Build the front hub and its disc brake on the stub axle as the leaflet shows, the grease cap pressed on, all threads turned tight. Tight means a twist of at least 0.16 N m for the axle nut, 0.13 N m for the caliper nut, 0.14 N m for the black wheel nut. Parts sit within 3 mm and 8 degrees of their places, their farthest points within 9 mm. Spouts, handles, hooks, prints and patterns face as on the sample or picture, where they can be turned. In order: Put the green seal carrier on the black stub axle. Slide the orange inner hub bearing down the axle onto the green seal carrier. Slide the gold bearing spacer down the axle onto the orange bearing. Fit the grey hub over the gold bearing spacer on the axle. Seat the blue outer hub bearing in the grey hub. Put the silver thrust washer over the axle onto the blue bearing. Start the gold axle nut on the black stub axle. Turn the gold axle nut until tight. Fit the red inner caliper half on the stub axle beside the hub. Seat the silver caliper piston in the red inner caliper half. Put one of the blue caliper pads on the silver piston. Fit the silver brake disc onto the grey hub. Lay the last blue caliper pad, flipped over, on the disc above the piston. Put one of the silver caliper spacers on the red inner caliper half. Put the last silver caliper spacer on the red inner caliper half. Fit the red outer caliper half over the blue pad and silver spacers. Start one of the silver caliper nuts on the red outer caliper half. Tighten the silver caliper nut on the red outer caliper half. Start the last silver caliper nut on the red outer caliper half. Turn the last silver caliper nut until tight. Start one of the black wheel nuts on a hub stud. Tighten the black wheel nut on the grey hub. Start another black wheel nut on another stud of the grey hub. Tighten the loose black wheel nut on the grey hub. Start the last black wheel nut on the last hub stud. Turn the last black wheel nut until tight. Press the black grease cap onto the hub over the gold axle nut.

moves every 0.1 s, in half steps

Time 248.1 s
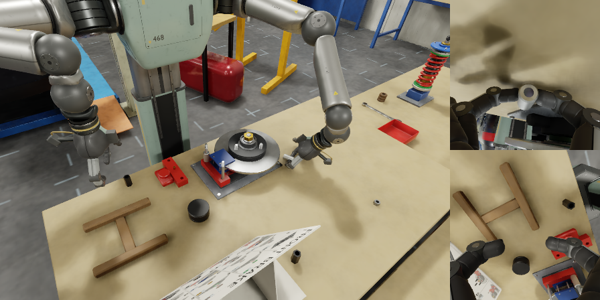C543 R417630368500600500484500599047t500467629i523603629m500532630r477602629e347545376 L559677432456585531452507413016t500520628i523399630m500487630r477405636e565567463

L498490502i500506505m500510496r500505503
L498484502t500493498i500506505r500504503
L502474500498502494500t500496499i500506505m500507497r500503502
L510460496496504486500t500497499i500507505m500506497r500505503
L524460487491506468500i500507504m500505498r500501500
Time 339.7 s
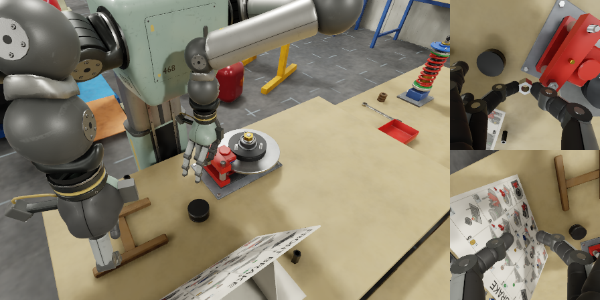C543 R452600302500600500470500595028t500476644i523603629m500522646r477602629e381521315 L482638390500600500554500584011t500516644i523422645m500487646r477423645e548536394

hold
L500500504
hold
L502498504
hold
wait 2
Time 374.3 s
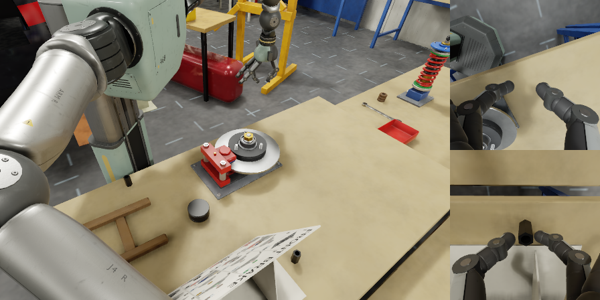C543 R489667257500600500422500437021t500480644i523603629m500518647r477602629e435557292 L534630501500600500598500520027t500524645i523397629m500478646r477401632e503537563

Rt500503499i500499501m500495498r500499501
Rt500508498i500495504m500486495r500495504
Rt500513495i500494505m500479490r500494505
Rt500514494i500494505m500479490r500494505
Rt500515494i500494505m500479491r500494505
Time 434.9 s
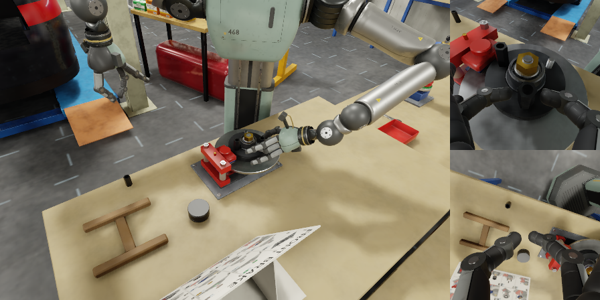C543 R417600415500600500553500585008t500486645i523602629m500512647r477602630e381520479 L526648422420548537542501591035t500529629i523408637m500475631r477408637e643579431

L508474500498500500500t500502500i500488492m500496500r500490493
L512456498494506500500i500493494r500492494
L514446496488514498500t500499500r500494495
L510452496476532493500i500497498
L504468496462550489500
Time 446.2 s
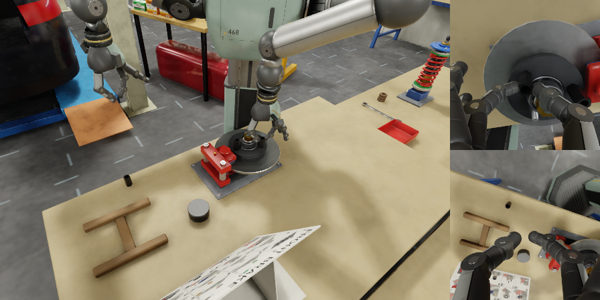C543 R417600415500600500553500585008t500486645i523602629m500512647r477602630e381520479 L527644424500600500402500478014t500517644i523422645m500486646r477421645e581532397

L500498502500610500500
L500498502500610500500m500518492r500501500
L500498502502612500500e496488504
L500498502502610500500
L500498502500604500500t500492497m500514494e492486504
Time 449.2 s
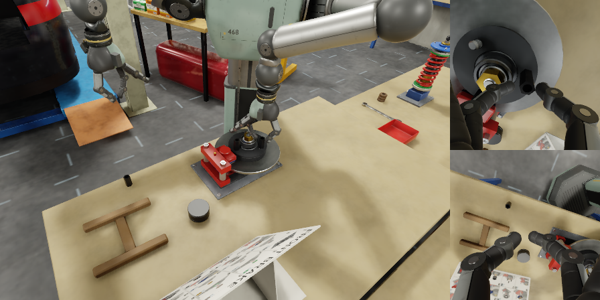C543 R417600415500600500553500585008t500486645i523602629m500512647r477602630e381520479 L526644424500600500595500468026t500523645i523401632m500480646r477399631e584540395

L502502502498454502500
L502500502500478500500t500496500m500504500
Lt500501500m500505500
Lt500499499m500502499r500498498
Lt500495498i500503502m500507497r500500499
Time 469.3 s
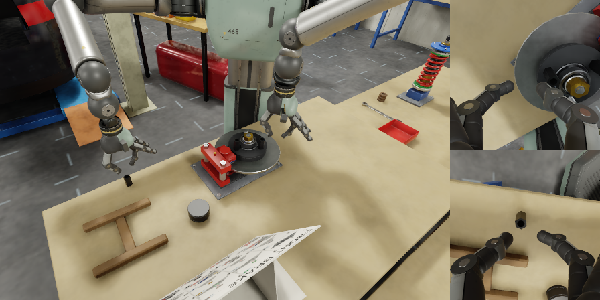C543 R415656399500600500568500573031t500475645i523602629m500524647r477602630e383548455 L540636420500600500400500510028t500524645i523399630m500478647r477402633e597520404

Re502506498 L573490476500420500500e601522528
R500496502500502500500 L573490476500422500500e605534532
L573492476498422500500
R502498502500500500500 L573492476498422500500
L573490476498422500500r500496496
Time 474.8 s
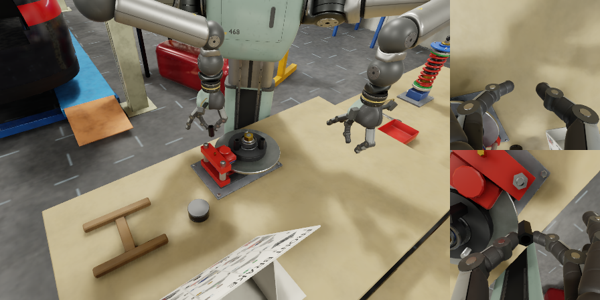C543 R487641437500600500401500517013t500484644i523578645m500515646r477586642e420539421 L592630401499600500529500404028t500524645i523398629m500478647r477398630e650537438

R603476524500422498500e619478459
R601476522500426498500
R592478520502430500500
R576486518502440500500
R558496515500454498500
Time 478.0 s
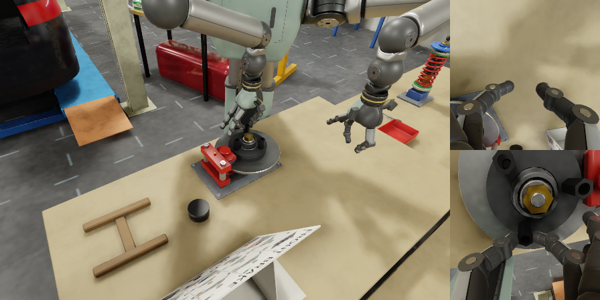C543 R516644442499600499405498467013t500484645i523578645m500515646r477586642e461540411 L592630401499600500529500404028t500524645i523398629m500478647r477398629e650537438

R496496500504614494500e472514499
R496496502500614498500e496488502
R498498504498614500500e506480502
R498498504498614500500
R498496502498614500500
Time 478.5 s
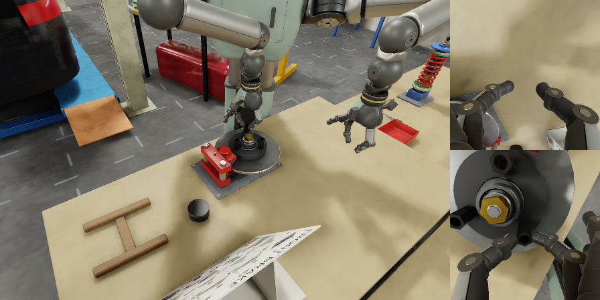C543 R516644442500600500426500567013t500483645i523578645m500514646r477587642e458540411 L592630401499600500529500404028t500524645i523398629m500478647r477398629e650537438

R498498502500612500500e494512498 L496498502
R498498504500612498500e502484504
R498498504498614500500
R498498504498616500500e502502500
R498498504500616500500
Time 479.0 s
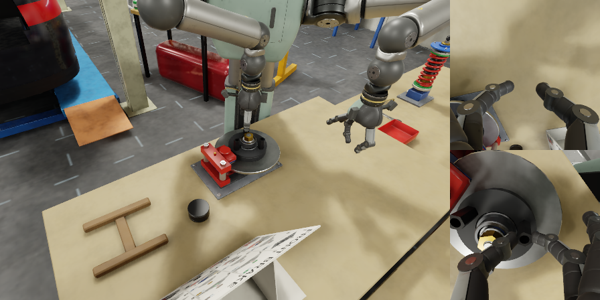C543 R516644442500600500523500597013t500483645i523578645m500514646r477587642e458540411 L592630401499600500529500404028t500524645i523398629m500478647r477398629e650537438

R498498502500614500500e494510498
R498498504498614500500e506486502
R498498504498614500500e504484502
R498498504498614500500
R498498504500614498500
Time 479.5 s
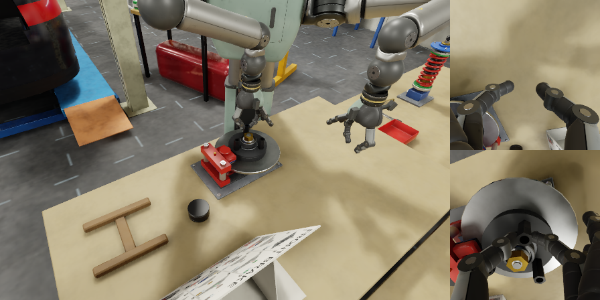C543 R516644442500600500596501527013t500483645i523578645m500514646r477587642e459540411 L592630401499600500529500404028t500524645i523398629m500478647r477398629e650537438

R498498504500610498500t500510496m500486494r500502499
R498498504500580500500t500503499m500495498r500501500e500506500
R498498504500548500500t500499500m500501500e508486504
R498498504500520500500
R500496504500498500500t500499500e502486502
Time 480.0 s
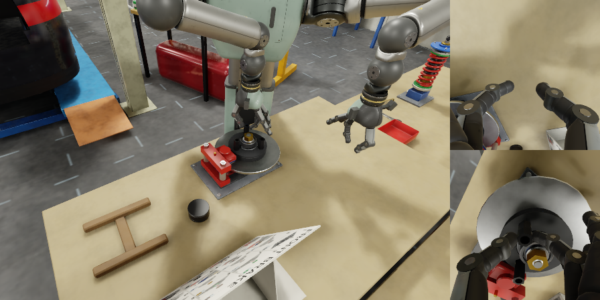C543 R516644442500600500597500476017t500482645i523578645m500516646r477586642e458541411 L592630401499600500529500404028t500524645i523398629m500478647r477398629e650537438

R498492502500454500500t500499500m500500499e506472506
R498486502500412500500t500497500i500502499m500503500e504466506
R498484502500392500500t500494500i500509495m500506500r500507496e502470506
R498486502500388500500t500495500i500516491m500506500r500506496e498480504
R498490502500388500500t500497500i500516490m500503500r500510492e498494502
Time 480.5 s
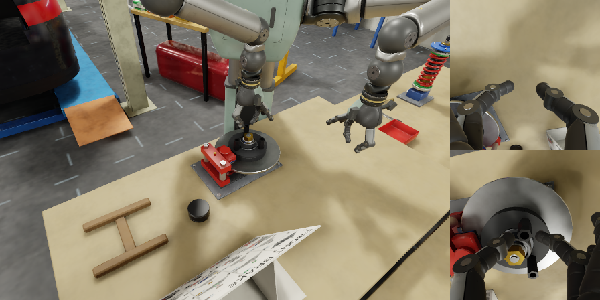C543 R516641442500600500582500557028t500477645i523590639m500522646r477591639e459534413 L592630401499600500529500404028t500524645i523398629m500478647r477398629e650537438

R498496502502388500500i500514490r500508494e498494502
R496500502502388500500i500509493r500508494
R498500502500388500500i500506495r500507494
R498498502500388500500i500504497
R498498502500388500500r500503497e508480506
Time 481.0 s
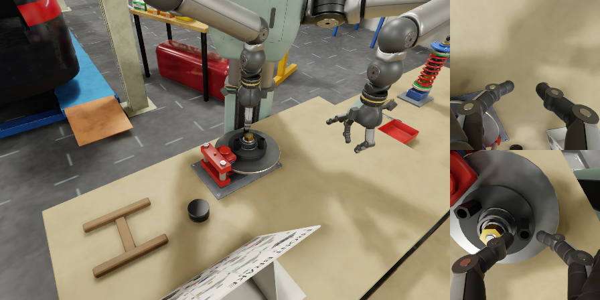C543 R516641442500600500491500600029t500476645i523602629m500522646r477599632e460531413 L592630401499600500529500404028t500524645i523398629m500478647r477398629e650537438

R498498502500388500500r500504496
R498498502500388500500r500504496
R498500502502388500500
R498500502502390500500e508480508
R498498502500388500500
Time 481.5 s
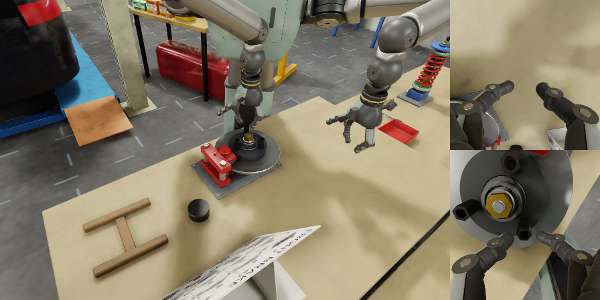C543 R516641441500600500410500543029t500476645i523603629m500522646r477599632e462526415 L591630401499600500529500404028t500524645i523398629m500478647r477398629e650537438

R498498502500388500500
R498504502500388500500
R498512502500388500500
R498514502502388500500e514494504
R500512502502394500500t500503499m500499500r500503497e514492504
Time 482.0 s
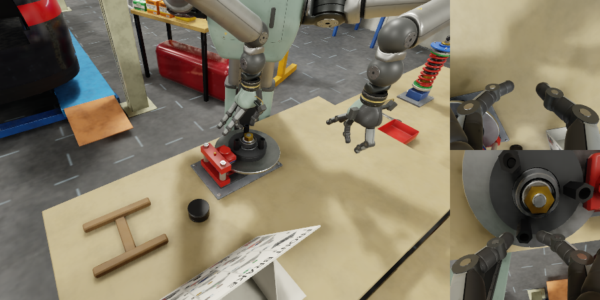C543 R516643442499600500418500443028t500476645i523603629m500522646r477599632e465523416 L591630401499600500529500404028t500524645i523398629m500478647r477398629e650537438

R500506502500422500500t500506499m500496500e508492502
R498502502500454498500t500505500m500496500
R498500502500480500500t500505500m500496500
R498500502500494500500t500504500m500496500r500504496
R498498502t500504500m500496500
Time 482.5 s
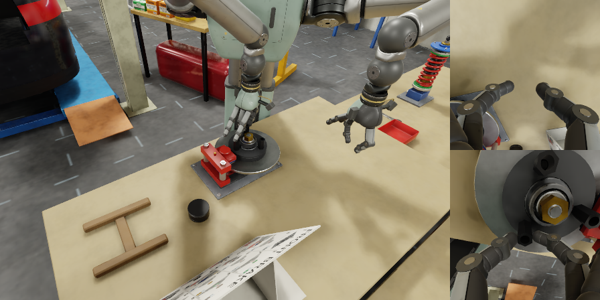C543 R516644442500600500440500420017t500482645i523603629m500517646r477598633e467522417 L592630401499600500529500404028t500524645i523398629m500478647r477398629e650537438

Rt500501500m500499500
R498498502500508500500t500505498i500498501m500493497r500503497
R498500502500546500500t500510496i500495504m500486494r500499500
R498500502498588500500t500513495i500494505m500483493r500497503
R500498502498608500500i500494505r500496503e494512494
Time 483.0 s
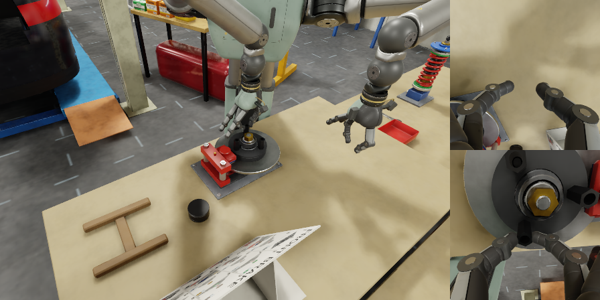C543 R516644442500600500411500454014t500483645i523598633m500515645r477594636e465524416 L592630401499600500529500404028t500524645i523398629m500478647r477398629e650537438

R500498502498610500500t500513495i500494505m500483493r500496503
R498498502498610500500i500493505r500496503
R498498502498612500500i500493504r500496503
R498498502500612498500i500493504
R498498502498610498500i500493504e490516494
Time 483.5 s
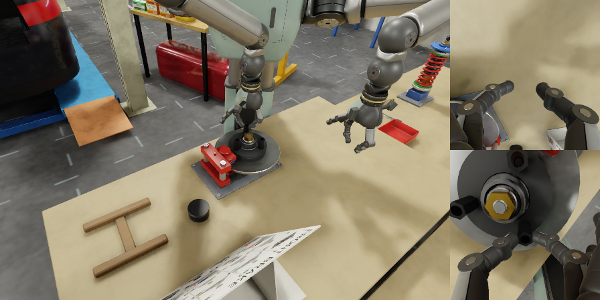C543 R516644442500600500415500553014t500484645i523588640m500515646r477589640e462529414 L592630401499600500529500404028t500524645i523398629m500478647r477398629e650537438

R498498504498610500500t500512495i500493504
R498498504500612500500i500493504
R498498504500612500500i500494503e492516496
R498498504500612500500
R500498504498610500500
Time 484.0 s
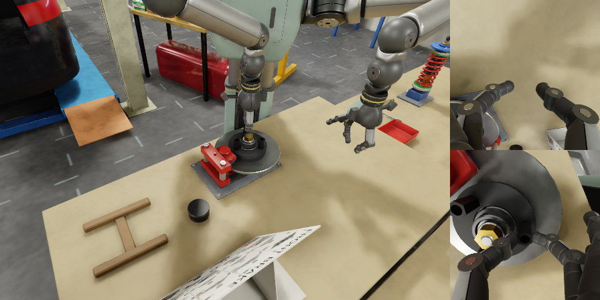C543 R516644442500600500503500600014t500484645i523579645m500515646r477589640e461534413 L592630401499600500529500404028t500524645i523398629m500478647r477398629e650537438

R500498504498612500500
R500498504500610500500e492514496
R500498504500610500500
R500498502498610500500
R500498502498610500500
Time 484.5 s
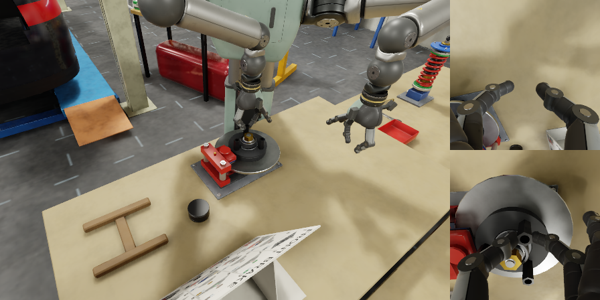C543 R516644441499600500587500549014t500483645i523579645m500515646r477589640e459539411 L591630401499600500529500404028t500524645i523398629m500478647r477398629e650537438

R500498502498612498500e492512498
R500498502498608498500t500510496i500499500m500488495
R500498502500578500500t500503499m500496499
R500498502500546500500t500499500i500501500m500501500
R500498502500522500500i500501500
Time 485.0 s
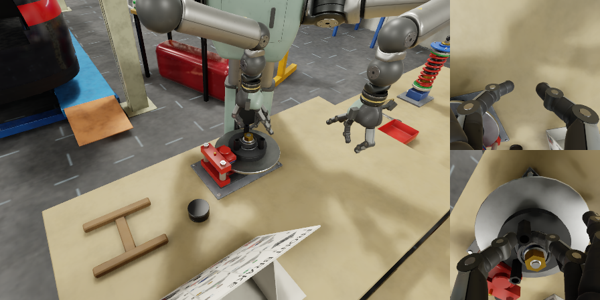C543 R516644441500600500598500479017t500482645i523579645m500516646r477589640e458542411 L592630401499600500529500404028t500524645i523398629m500478647r477398629e650537438

R500498504500498500500m500501500
R498494504500454500500t500500499m500501500
R498486504500412500500t500498500m500503500
R498484502500392500500t500496500m500504500e500470504
R498486502500388500500t500496500e504468506
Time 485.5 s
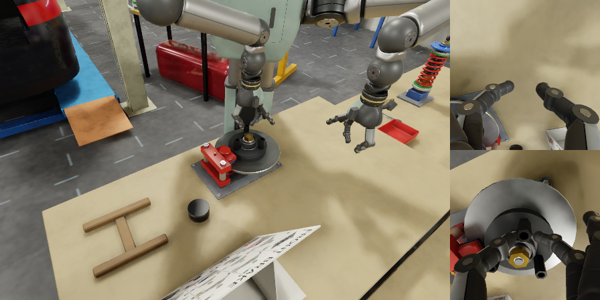C543 R516642442500600500591500542023t500479645i523579645m500519646r477589640e458538412 L592630401499600500529500404028t500524645i523398629m500478647r477398629e650537438

R498490502500390500500i500504498r500502498e500474504
R498496502502390500500i500514492r500506495e502482504
R498498502502388500500i500518489m500501501r500506496
R498498502500390500500i500513491m500501501r500513490
R496500502500390500500i500510492m500501500r500511491
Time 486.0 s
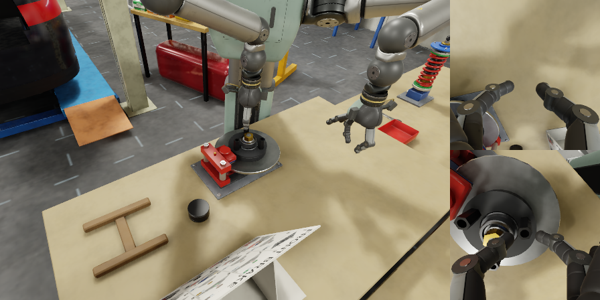C543 R516641442500600500511500599027t500477645i523596635m500521647r477595635e459533413 L592630401499600500529500404028t500524645i523398629m500478647r477398629e650537438

R498500502500388500500i500507494m500501500r500506495e508482506
R498498502500388500500r500504497
R498498502500390500500i500503498
R498500502502388500500i500502499
R496500502502388500500r500504497e504480506
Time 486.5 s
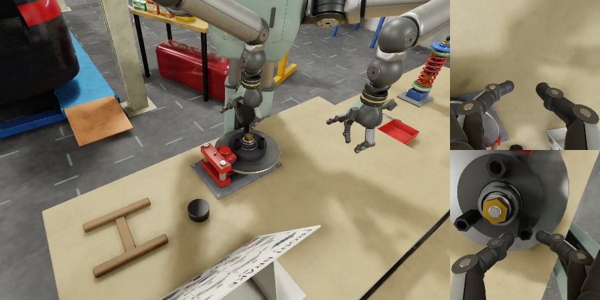C543 R516641442500600500419500559028t500477645i523603629m500522647r477600631e461529414 L592630401499600500529500404028t500524645i523398629m500478647r477398629e650537438

R498498502500388500500
R498498502500390500500
R498504502500390500500
R498512502500390500500r500502498e514492504
R500514502502388500500e514492504
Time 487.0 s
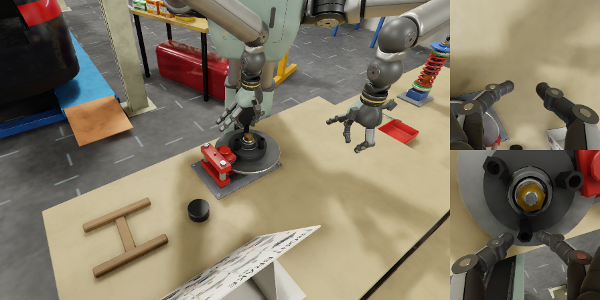C543 R516643441499600500408499460028t500477645i523602630m500522647r477601631e464525415 L591630401499600500529500404028t500524645i523398629m500478647r477398629e650537438

R498512502502394500500t500502500m500498500r500502498e512494504
R498506502500422500500t500505500m500495500e508494502
R498502502500454498500
R498500502500480500500t500505500m500495500r500502498
R498500502500494500500t500505500m500495500
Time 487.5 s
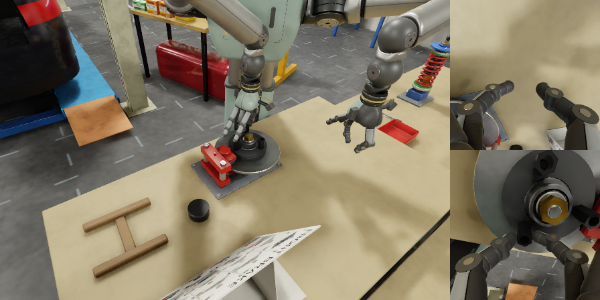C543 R516644441500600500440500420018t500481645i523602630m500517647r477600631e466524416 L591630401499600500529500404028t500524645i523398629m500478647r477398629e650537438

Rt500503499m500495498r500502498
Rt500507497i500498502m500489495r500499500
R498498502500508500500t500511495i500494505m500483492r500496503
R498498502500548500500t500512495i500492507m500483492r500494505
R498498504498588500500i500493506m500482493r500495504
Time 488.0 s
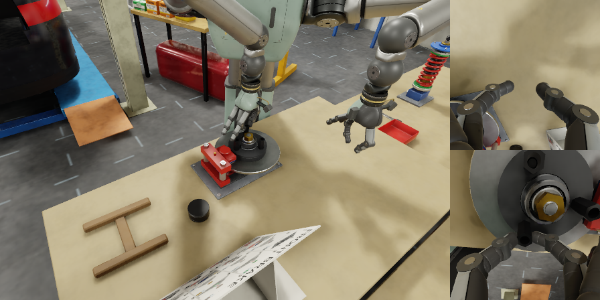C543 R516645441500600500422500437014t500483644i523596635m500514646r477593637e465525416 L592630401499600500529500404028t500524645i523398629m500478647r477398629e650537438

R498498504498608500500i500494505r500497502e492514494
R498498504498610500500i500494504r500497502
R500498504498612500500
R500498504500612498500i500497502r500497502
R500498504500612498500i500496503e488516494
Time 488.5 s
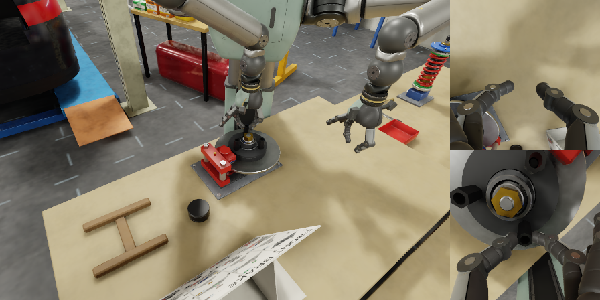C543 R516645442500600500406500535014t500483644i523589640m500515646r477589640e463530414 L592630401499600500529500404028t500524645i523398629m500478647r477398629e650537438

R500498504498610500500
R500498504498610500500i500499501
R500498504498612500500i500502499
R500498502500612500500
R500498502500612498500e492514498
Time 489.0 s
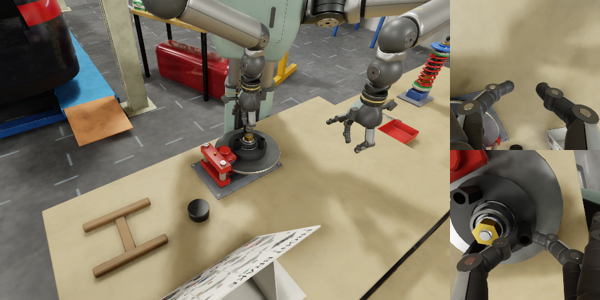C543 R516645442500600501484499599014t500483644i523588640m500514646r477588641e461535412 L592630401499600500529500404028t500524645i523398629m500478647r477398629e650537438

R500498502498610498500
R500498502498612500500
R502498502498612500500
R500498502498612500500
R500498502500612500500e494514498
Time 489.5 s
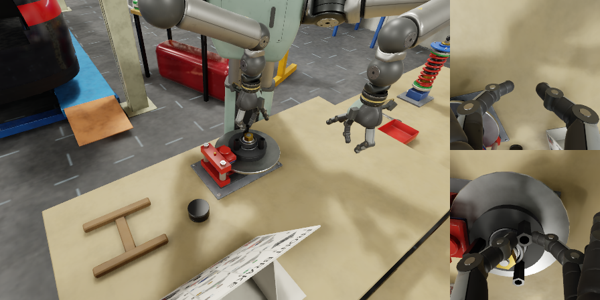C543 R516645442500600500577500564014t500483644i523589640m500514646r477588641e459539411 L591630401499600500529500404028t500524645i523398629m500478647r477398629e650537438

R500498502500612500500
R500498502498612500500
R500498500498606500500t500509497m500487495
R500498502498578500500t500503499m500496499e496506498
R498498502498548500500t500500499m500501500e504488502
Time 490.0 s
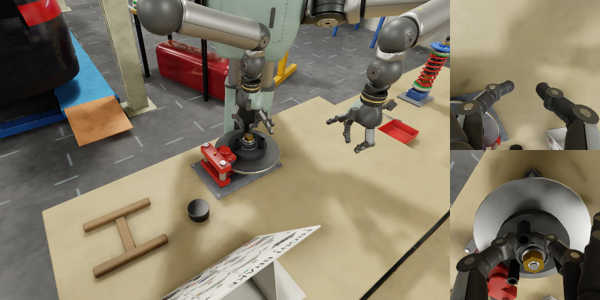C543 R516645442500600500598500482015t500482645i523589640m500514646r477588641e458543411 L591630401499600500529500404028t500524645i523398629m500478647r477398629e650537438

R498498502500522500500t500500499
R498498502500498500500t500500499m500501500e502484502
R498492502500454500500t500499500m500501500e508468506
R498486502500412500500t500498500m500503500e508464508
R498484504502392500500t500496500m500504500e504470508
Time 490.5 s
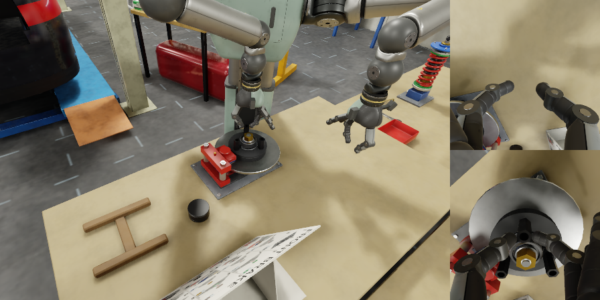C543 R516643441500600500598500520020t500479645i523589640m500517646r477588641e460536412 L592630401499600500529500404028t500524645i523398629m500478647r477398629e650537438

R498486504502390500500t500496500e496480504
R498490502500388500500t500498500i500505496m500503500r500506496e498490502
R498496502500386500500i500507495m500503500r500508494
R498498502500388500500i500511492
R498500502502388500500r500504497
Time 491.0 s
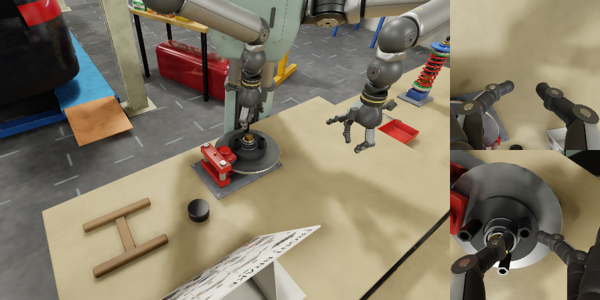C543 R516641442500600500542500591027t500477645i523596635m500521646r477592638e460532413 L592630401499600500529500404028t500524645i523398629m500478647r477398629e650537438

R498500502502388500500i500505496r500505496
R496498502500388500500i500504496r500511491e506480506
R496498502500388500500r500509493
R498500502500390500500i500504497
R500500502502388500500i500502498e506482506
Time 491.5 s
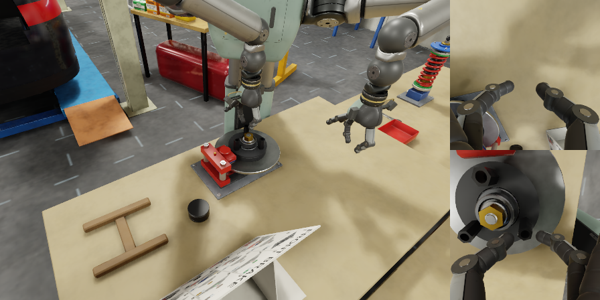C543 R516641442500600500434500575028t500477645i523600632m500522647r477602630e461528414 L592630401499600500529500404028t500524645i523398629m500478647r477398629e650537438

R498498502502388500500i500504496
R498498502500390500500i500502498
R498500502500388500500
R498506502500386500500e510486504
R498510502500388500500
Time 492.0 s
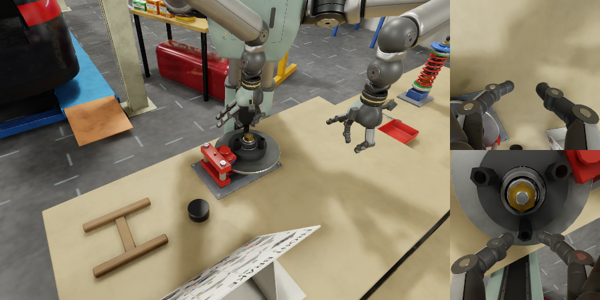C543 R516642441499600500402499480028t500477645i523602629m500522647r477602629e464524416 L591630401499600500529500404028t500524645i523398629m500478647r477398629e650537438

R498512502502388500500
R498512502502394500500t500501500m500498500e512494504
R498508502500422500500t500504500m500495500e510490504
R500502502500454500500e506494502
R498500502500480500500t500504500m500495500
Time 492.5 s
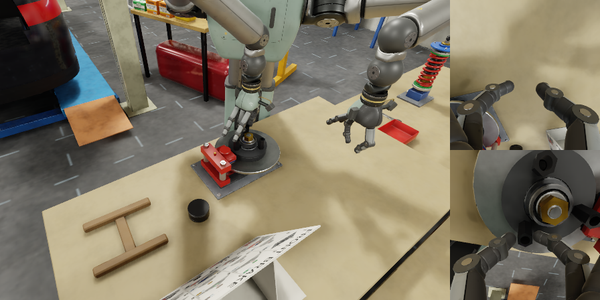C543 R516645441499600500439500421021t500480645i523602629m500518647r477602629e467522417 L592630401499600500529500404028t500524645i523398629m500478647r477398629e650537438

Rt500504500m500495500
Rt500504500
Rt500499500m500499499
R498498502500508500500t500504499i500498502m500492497r500498502
R498498504500546498500t500509497i500494505m500485494r500494505
